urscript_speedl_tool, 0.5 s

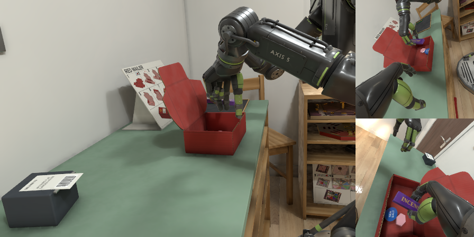R 127 205 1001, 0 100 1, -70 1 -71, 25, tips 15 24 124, 24 63 126, 7 64 125, -10 42 56, -22 42 51. L 118 179 741, 2 100 0, 25 0 -97, 77, tips 14 -1 124, 24 -93 126, 7 -93 125, -10 -41 66, -21 -39 60. Base. Camera 1132, -2 25 97, 100 10 0

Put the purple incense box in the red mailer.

speedl(in_tool([0.007, 0.128, 0.103, -0.01, 0.00, 0.04]), a=5) # right
rq_move(227) # right
set_thumb([0.000, 0.000, 0.000]) # right
set_index([0.000, 0.000, 0.000]) # right
set_middle([0.000, 0.000, 0.000]) # right
set_ring([0.000, 0.000, 0.000]) # right
set_little([0.000, 0.000, 0.000]) # right
speedl(in_tool([0.000, 0.000, 0.000, 0.00, 0.00, 0.00]), a=5) # left
rq_move(50) # left
set_thumb([0.000, 0.000, 0.000]) # left
set_index([0.000, 0.000, 0.000]) # left
set_middle([0.000, 0.000, 0.000]) # left
set_ring([0.000, 0.000, 0.000]) # left
set_little([0.000, 0.000, 0.000]) # left
set_base([0.000, 0.000, 0.000])
